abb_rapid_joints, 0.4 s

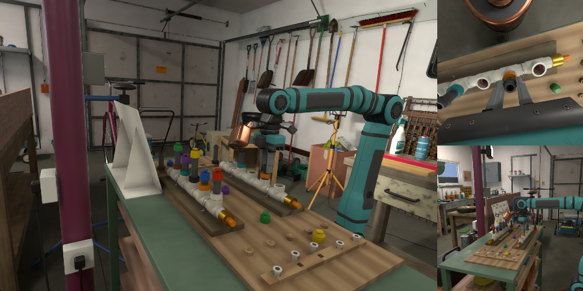R joints 9 -13 107 0 87 -4, 515 -73 118, 0 0 -100, 9 100 0, 25. Camera 1125 525 376, -55 -80 -22, -83 55 6
MoveAbsJ [9.3,-13.3,106.5,0.2,86.7,-4.3], vmax, fine, tool0;
g_MoveTo 25.3;

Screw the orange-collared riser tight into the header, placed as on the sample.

MoveAbsJ [9.2,-13.4,106.8,0.0,86.3,52.0], vmax, fine, tool0;
g_MoveTo 0.0;
